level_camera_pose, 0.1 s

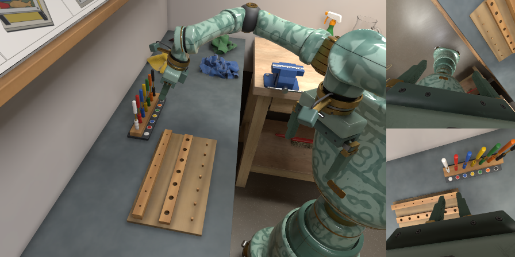R -76 512 744, -35 94 6, 18 0 98, 28. L 258 388 372, 0 100 0, -41 0 91, 110. Base. Camera 1587, 3 67 74, 100 -4 0
R481628436465594506518500598028 L565597343500600500459500591110 B500500500

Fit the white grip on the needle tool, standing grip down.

R484627435466594506518500598028 L564597343500600500459500591110
